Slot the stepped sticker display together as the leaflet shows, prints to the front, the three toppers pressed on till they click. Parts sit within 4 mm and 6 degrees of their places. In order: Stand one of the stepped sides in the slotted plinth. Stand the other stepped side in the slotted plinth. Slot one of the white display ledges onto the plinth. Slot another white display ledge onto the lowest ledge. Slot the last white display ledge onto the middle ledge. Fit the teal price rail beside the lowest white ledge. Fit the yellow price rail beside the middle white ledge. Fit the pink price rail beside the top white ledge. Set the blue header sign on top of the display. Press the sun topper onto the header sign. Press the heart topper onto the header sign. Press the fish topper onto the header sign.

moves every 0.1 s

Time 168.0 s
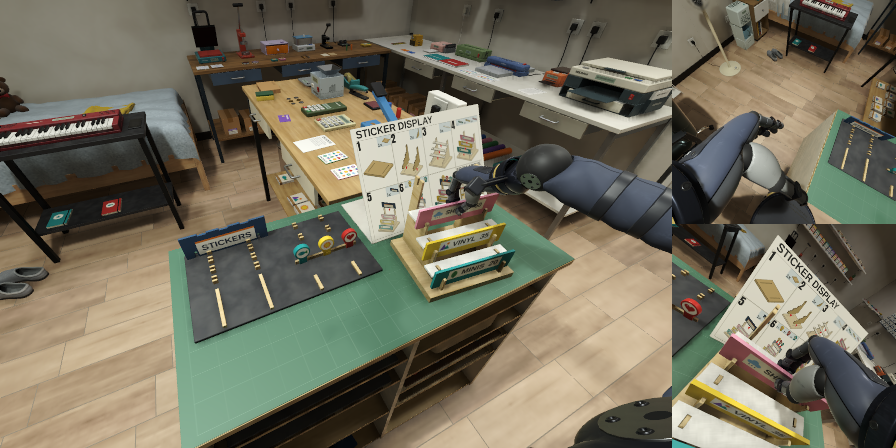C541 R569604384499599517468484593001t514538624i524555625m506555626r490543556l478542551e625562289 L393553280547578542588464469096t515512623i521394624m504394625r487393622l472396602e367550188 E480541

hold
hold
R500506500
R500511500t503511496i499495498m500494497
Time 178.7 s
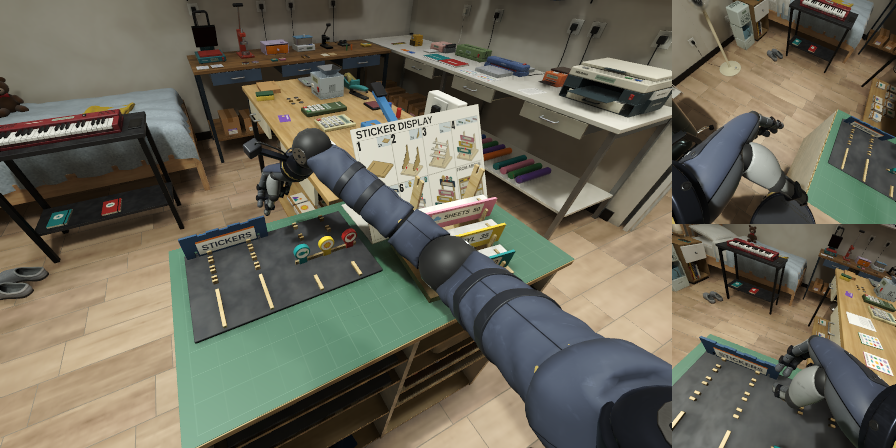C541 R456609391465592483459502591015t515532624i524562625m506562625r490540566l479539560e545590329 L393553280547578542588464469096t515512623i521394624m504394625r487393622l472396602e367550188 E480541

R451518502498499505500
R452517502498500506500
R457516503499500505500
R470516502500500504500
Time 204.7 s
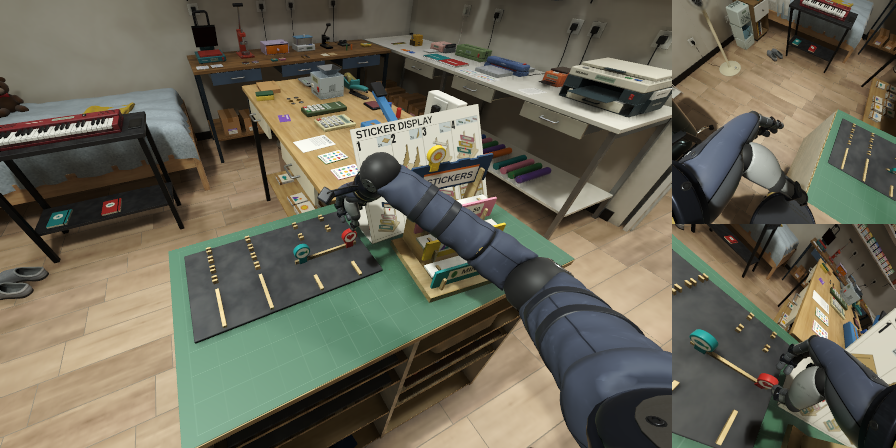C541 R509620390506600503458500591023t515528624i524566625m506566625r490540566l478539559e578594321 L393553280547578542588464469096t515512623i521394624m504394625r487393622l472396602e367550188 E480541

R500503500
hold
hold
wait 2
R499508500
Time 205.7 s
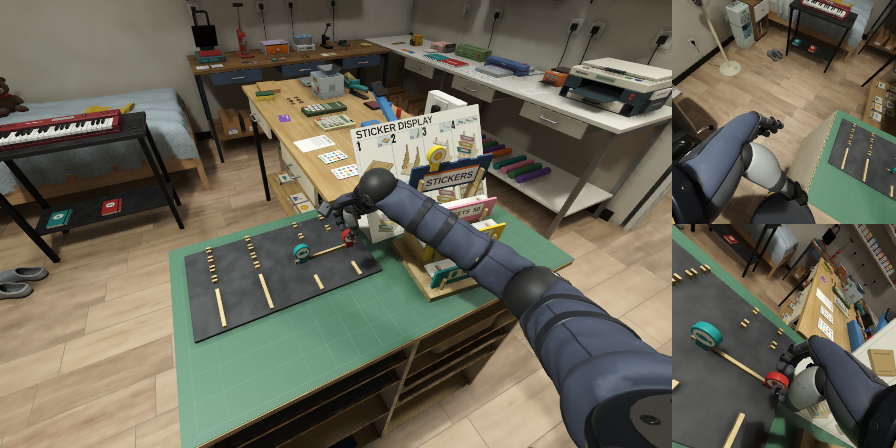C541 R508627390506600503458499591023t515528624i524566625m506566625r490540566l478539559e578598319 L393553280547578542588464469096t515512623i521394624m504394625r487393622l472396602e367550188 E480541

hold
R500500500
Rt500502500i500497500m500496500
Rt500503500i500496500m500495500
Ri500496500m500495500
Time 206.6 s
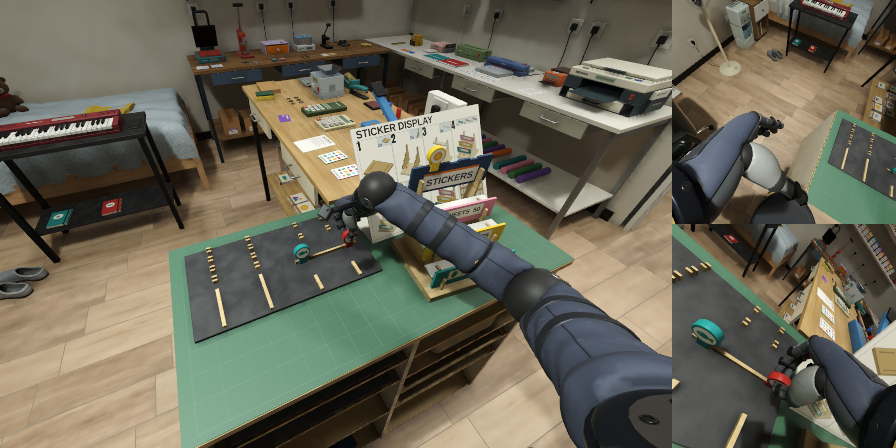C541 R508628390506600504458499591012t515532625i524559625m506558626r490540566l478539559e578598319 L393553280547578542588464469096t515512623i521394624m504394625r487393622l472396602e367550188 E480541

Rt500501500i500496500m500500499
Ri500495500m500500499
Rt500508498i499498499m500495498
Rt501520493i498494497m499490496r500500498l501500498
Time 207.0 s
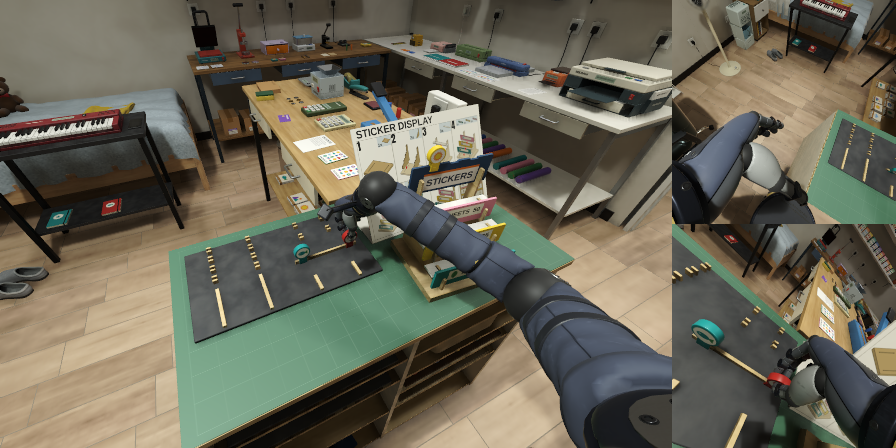C541 R508628390506600504458499591010t515532625i524556626m507557625r490540566l478539559e578598319 L393553280547577542588464469096t515512623i521394624m504394625r487393622l472396602e367550188 E480541

Rt503529488i498490495m499486494r500500497
Rt503530487i498487495m499486493l501500497
Rt503528488m499485493r500500497
Rr500500497l501500498
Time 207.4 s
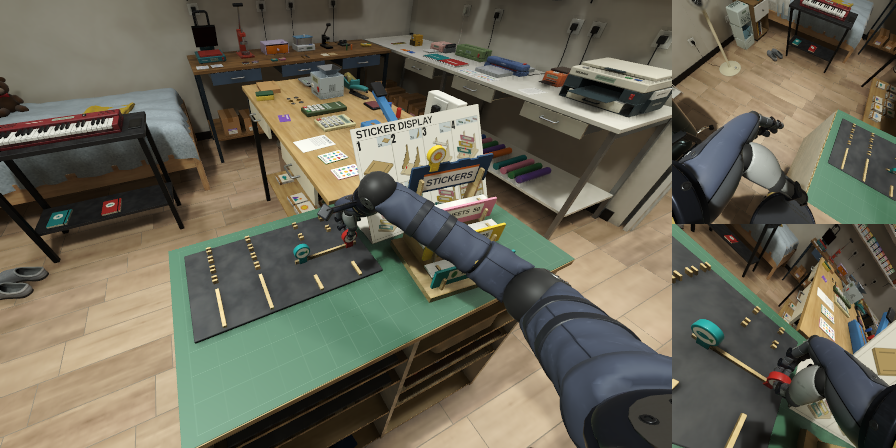C541 R508628390506600504458499591007t516535624i524556625m509556626r490540562l479539556e578598319 L393553280547578542588464469096t515512623i521394624m504394625r487393622l472396602e367550188 E480541

Rm496485492l500500498
Rr500500497l500500498
R500498499
R500487500r500501497l500501498
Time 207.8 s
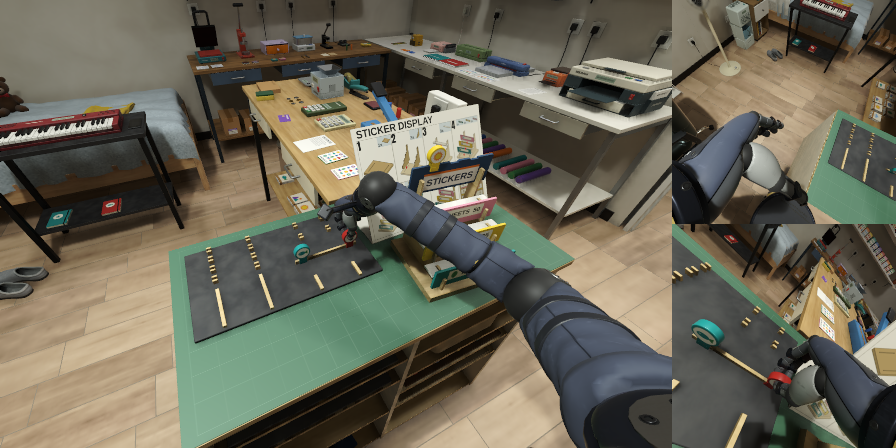C541 R508628390506600504458499591007t515535624i524557625m504556625r490540559l479539554e578598319 L393553280547578542588464469096t515512623i521394624m504394625r487393622l472396602e367550188 E480541

R501473500
R504459497499500499500
R508451495i497487494r499501499l500501498
R514449492e510477508
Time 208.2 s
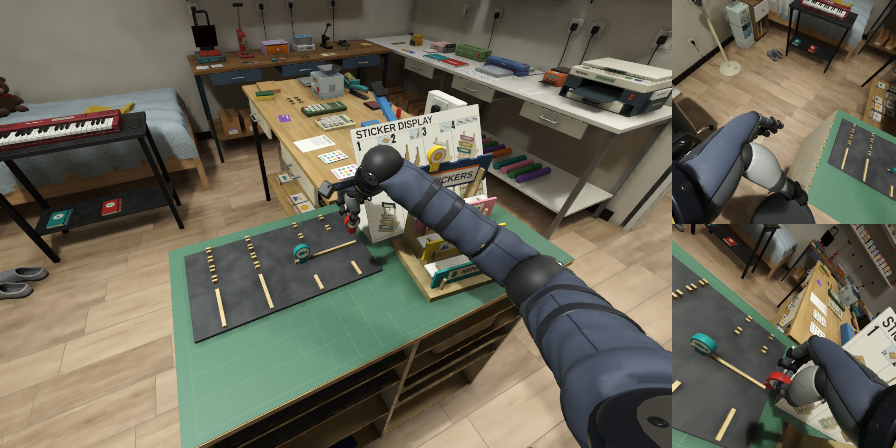C541 R509612389506600503458500591007t515535624i523557625m504556625r490541557l479541552e579592322 L393553280547577542588464469096t515512623i521394624m504394625r487393622l472396602e367550188 E480541

R521450489500501500500
R526452486500502500500r500501499l500501500
R528454485500502500500
R530456487
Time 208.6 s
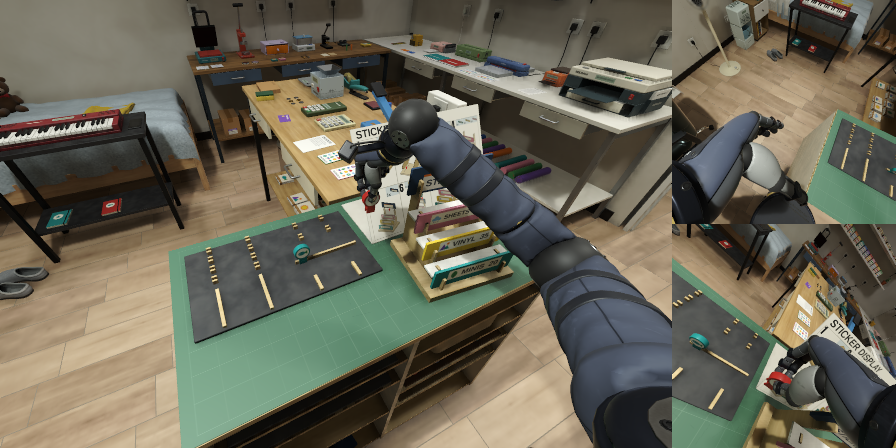C541 R520592383506600504460499592007t515535624i523557625m504556625r490542556l478542551e586583323 L393553280547577542588464468096t515512623i521394624m504394625r487393622l472396602e367550188 E480541

R532458490499502500500
R537461495499503500500
R541464499
R545468505500502499500
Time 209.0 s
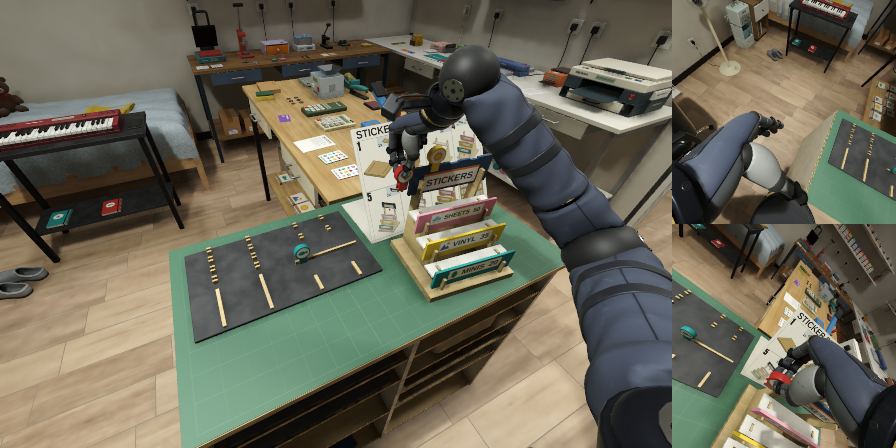C541 R535575381506600503463500593007t515535624i523557625m504556625r490542556l478542551e594575321 L393553280547577542588464468096t515512623i521394624m504394625r487393622l472396602e367550188 E480541

R547472510500503499500
R548476513500503500500
R547480516500503500500
R544488522500503500500t502527488r500501499
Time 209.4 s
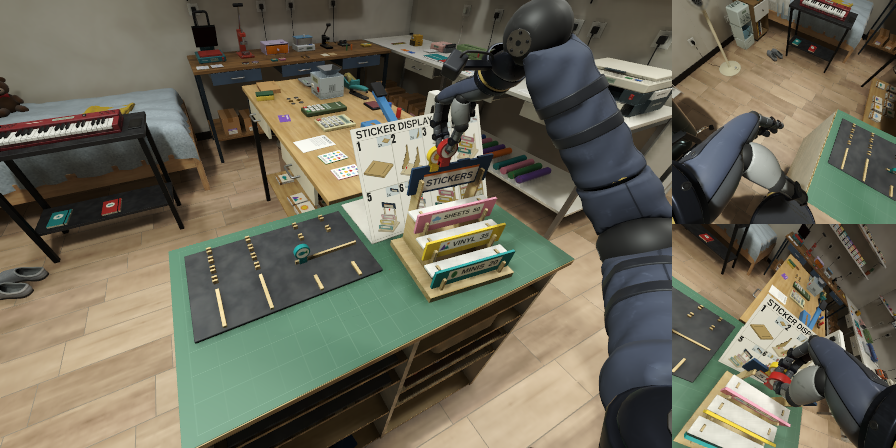C541 R556564386507600503467500594007t515535624i523557625m504556625r490542556l478542551e601569318 L393553280547577542588464468096t515512623i521394624m504394625r487393622l472396602e367550188 E480541

R537497526500502500500
R522507523
R507512517
R499511511
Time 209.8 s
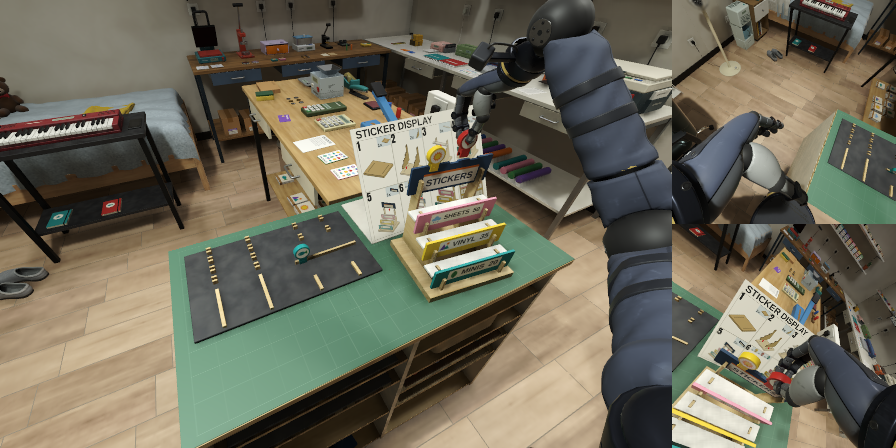C541 R566566395506600502468500595007t515535624i523557625m504556625r490543556l478542551e601568318 L393553280547578542588464469096t515512623i521394624m504394625r487393622l472396602e367550188 E480541

R497507506
R498503502
hold
hold
R500500500
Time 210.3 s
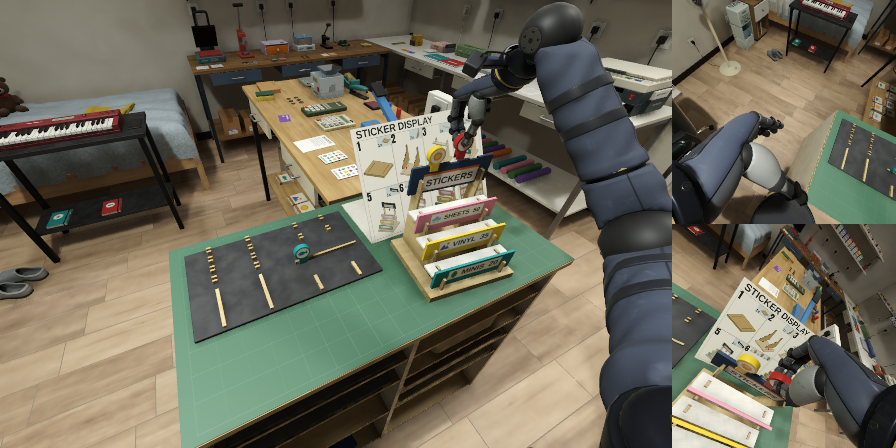C541 R566567397507600502469500595007t515535624i523557625m504556625r490543556l478542551e600568318 L393553280547578542588464469096t515512623i521394624m504394625r487393622l472396602e367550188 E480541

R500500500500501500500
hold
hold
R498502501500498500500t501527489m501485492
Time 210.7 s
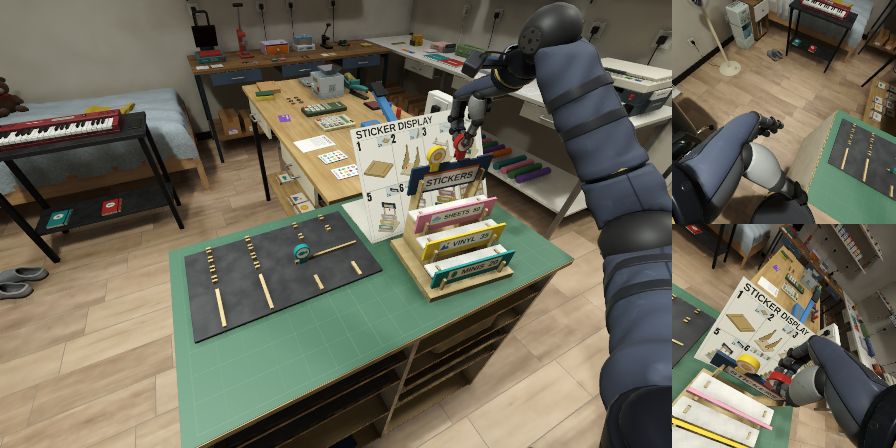C541 R566567397507600502469500595007t515535624i523557625m504556625r490543556l478542551e600568318 L393553280547578542588464469096t515512623i521394624m504394625r487393622l472396602e367550188 E480541

R497504502499496501500
R497505502498495501500
R497505502499496500500
R498504501499498500500
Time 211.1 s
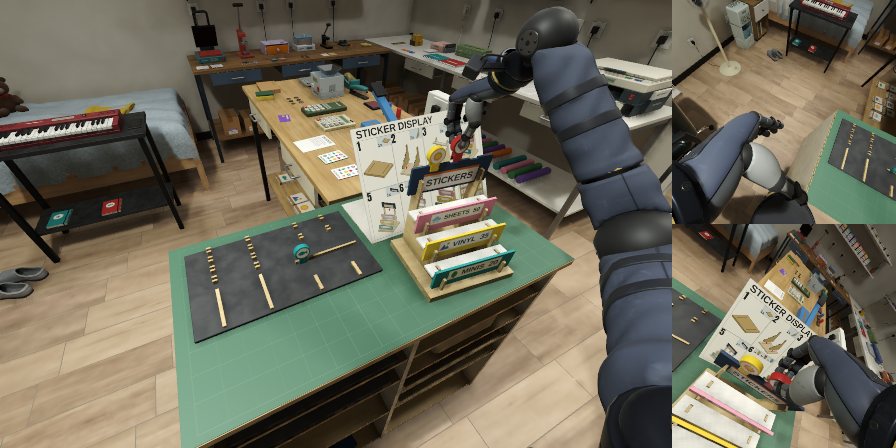C541 R564569398506600501464501593007t514534624i522557625m502555625r490543556l478542551e599569319 L393553280547578542588464469096t515512623i521394624m504394625r487393622l472396602e367550188 E480541

R499504500m502485491
R500503499
R500503499
R501502500m499486493
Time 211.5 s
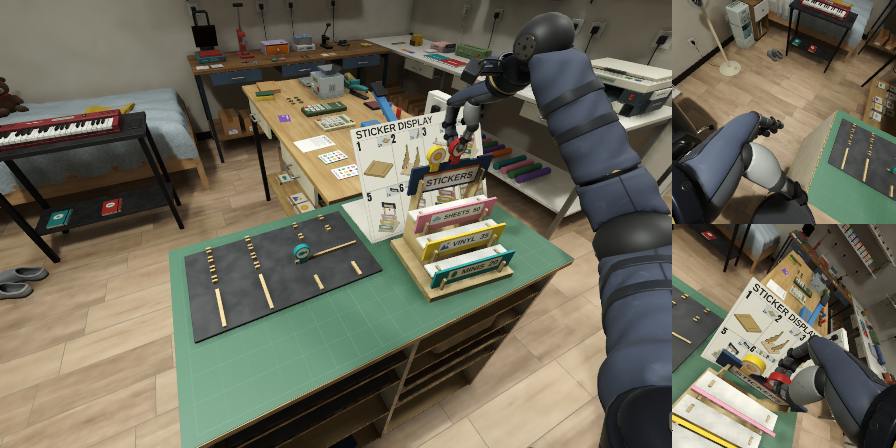C541 R564571398506600500463502593007t514534624i523556625m506556625r490543556l478542551e599570319 L393553280547578542588464469096t515512623i521394624m504394625r487393622l472396602e367550188 E480541

R501502500
R500502500
Rm501484492
hold
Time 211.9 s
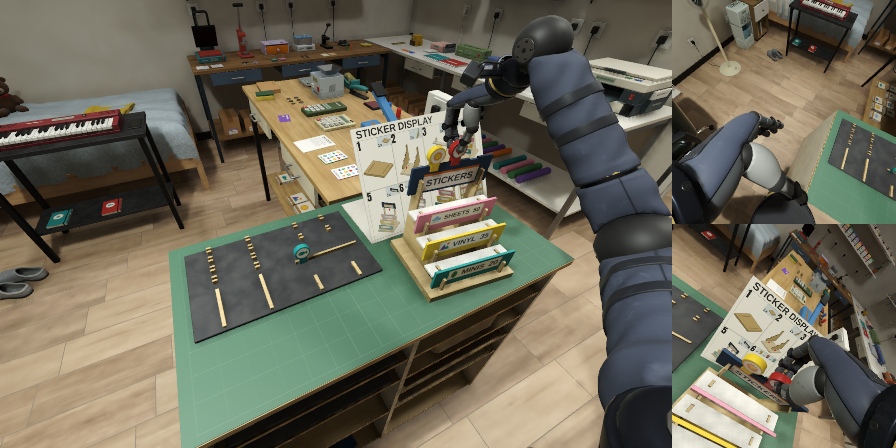C541 R564572398506600500463502593007t514534624i523556625m503555625r490543556l478542551e600570319 L393553280547578542588464469096t515512623i521394624m504394625r487393622l472396602e367550188 E480541

hold
R500503500t503537482i497483492m501480488
R500506500t504539480i497481492m501479487
R501509500t504539479i498481491
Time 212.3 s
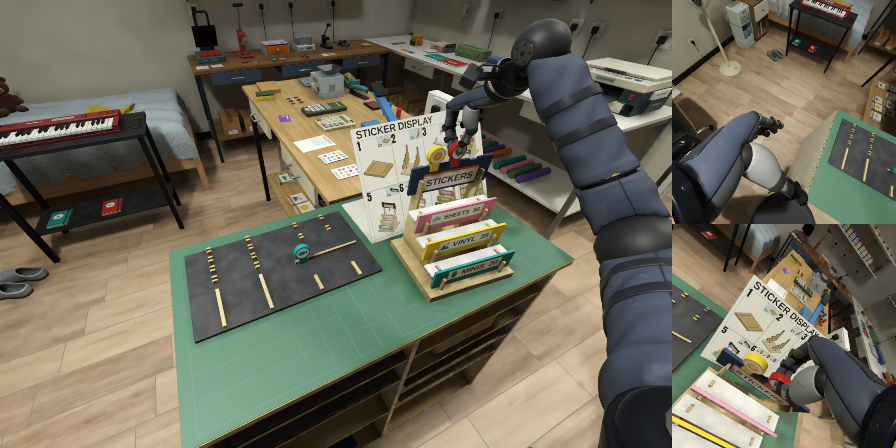C541 R564573398506600501463502593006t514534624i519556624m506555625r490543556l478542551e600571318 L393553280547578542588464469096t515512623i521394624m504394625r487393622l472396602e367550188 E480541

R500510500m499480488
R500514500
R501518501
R501519501t506540479m499481489
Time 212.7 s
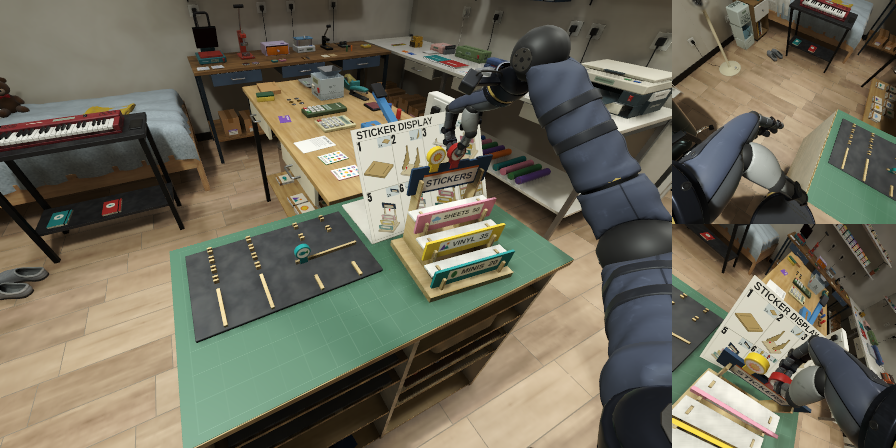C540 R564574398505600503463500593006t514535624i521556625m505555625r490543556l478542551e601572318 L394553280547577542588464468096t515512623i521394624m504394625r487393622l472396602e367550189 E480541

hold
R502519502
R502518503
R501512502
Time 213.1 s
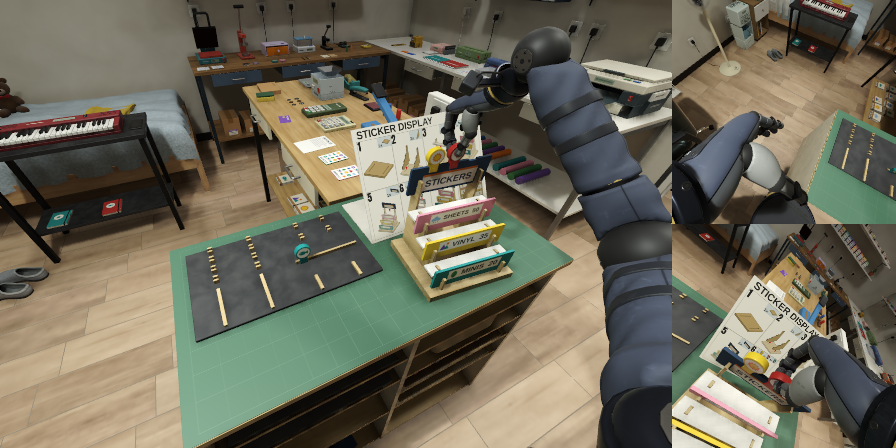C540 R564574398505600503463499593006t515535624i521556625m506555625r490543556l478542551e602572318 L394553280547577542588464468096t515512623i521394624m504394625r487393622l472396602e367550189 E480541

R501507502
R501501502
R501497501
R500496500
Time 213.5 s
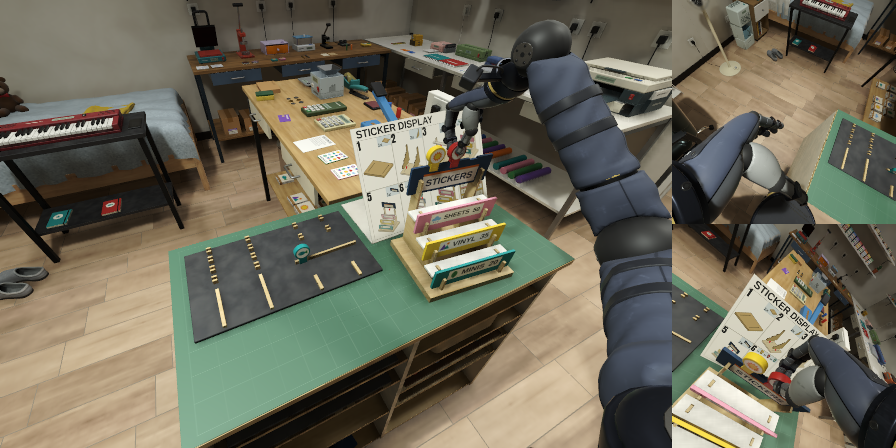C541 R564573398506600500463502593006t515535624i521556625m506555625r490543556l478542551e600571318 L393553280547578542588464469096t515512623i521394624m504394625r487393622l472396602e367550188 E480541

hold
hold
hold
hold
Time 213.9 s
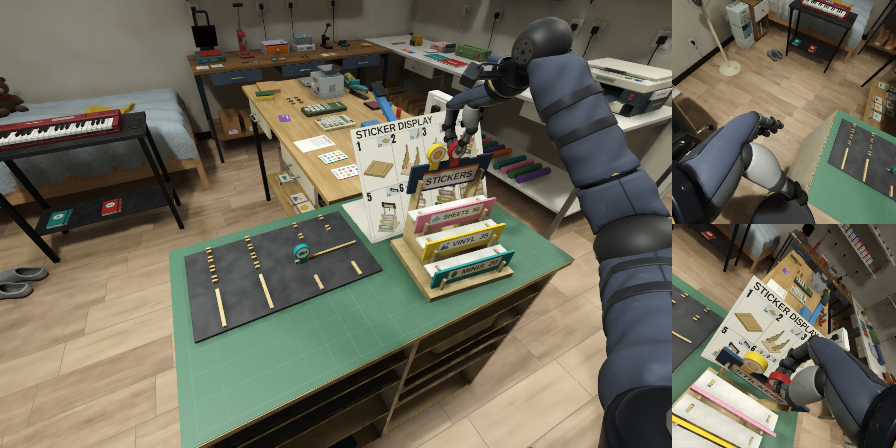C541 R564572398506600500463502593006t515535624i521556625m506555625r490543556l478542551e600570318 L393553280547577542588464469096t515512623i521394624m504394625r487393622l472396602e367550188 E480541

R501502500
R501504500t503531486i499486494m499485492
Rt501511497i500495499m500495498
Rt500499500i500501500m499501500
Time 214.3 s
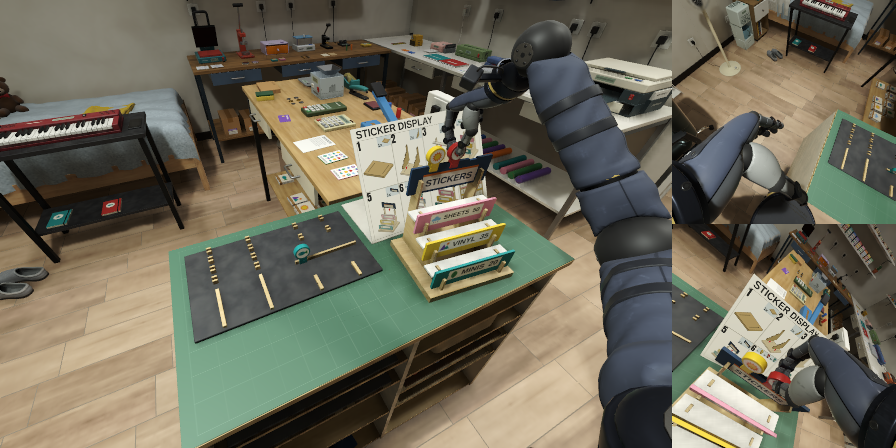C541 R564573398506600501463502593008t516534624i522557625m508556625r490543556l478542551e600571318 L393553280547577542588464469096t515512623i521394624m504394625r487393622l472396602e367550188 E480541

Rt499498500i499502500m498502500
Rt499497500i499503500m499503500
Rt499497500i499504500m499504500
Rt499495500i501508500m499509500r500498504l501498503
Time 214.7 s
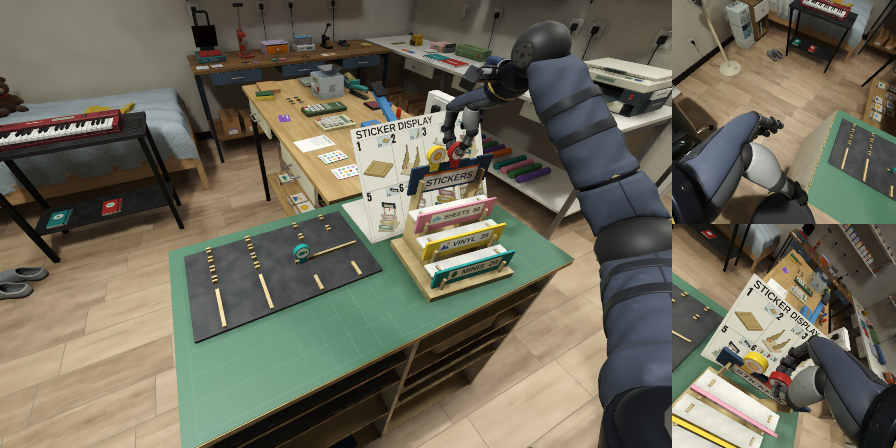C541 R564573398506600500463502593015t515530624i521561625m506560625r490543556l478542551e600571318 L393553280547578542588464469096t515512623i521394624m504394625r487393622l472396602e367550188 E480541

Rt500496500i502505500m500507500l500499503
Rt500498500i502503500r500498507l501498505
Rr500500504l500499503
Ri501501500r500500502
